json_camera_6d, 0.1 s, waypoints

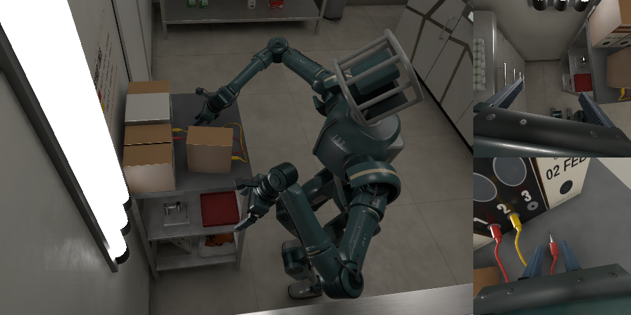R -173 -159 1578, -62 43 66, 15 -76 63, 34. L 16 153 1068, -49 50 71, 14 -76 63, 110. Base. Camera 1178, 5 -63 -77
{"right": {"position": [-0.173, -0.159, 1.578], "rotation": [-0.771, -0.493, -0.403, 0.154, -0.758, 0.634], "gripper": 0.034}, "left": {"position": [0.016, 0.153, 1.068], "rotation": [-0.862, -0.407, -0.302, 0.138, -0.762, 0.633], "gripper": 0.110}, "base": [0.000, 0.000, 0.000]}

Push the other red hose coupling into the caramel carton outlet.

{"right": {"position": [-0.175, -0.145, 1.594], "rotation": [-0.774, -0.492, -0.399, 0.160, -0.761, 0.628], "gripper": 0.033}, "left": {"position": [0.016, 0.153, 1.069], "rotation": [-0.863, -0.404, -0.301, 0.135, -0.761, 0.634], "gripper": 0.110}, "base": [0.000, 0.000, 0.000]}
